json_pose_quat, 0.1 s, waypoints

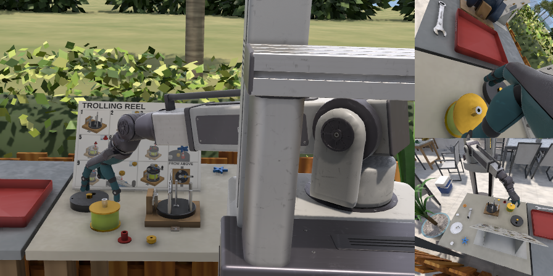R 426 556 103, 1 0 -100, 48 87 1, 93, tips 15 -10 122, 23 103 119, 6 105 123, -9 31 79, -18 32 71. Base. Camera -747 249 621, 96 2 -29, 3 -100 3
{"arm": {"position": [0.426, 0.556, 0.103], "rotation": [0.002, 0.250, 0.968, 0.003], "gripper": 0.093, "thumb": [0.015, -0.010, 0.122], "index": [0.023, 0.103, 0.119], "middle": [0.006, 0.105, 0.123], "ring": [-0.009, 0.031, 0.079], "little": [-0.018, 0.032, 0.071]}, "base": [0.000, 0.000, 0.000]}

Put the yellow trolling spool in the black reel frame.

{"arm": {"position": [0.432, 0.549, 0.103], "rotation": [0.003, 0.251, 0.968, 0.001], "ring": [-0.008, 0.031, 0.078]}, "base": [0.000, 0.001, 0.000]}
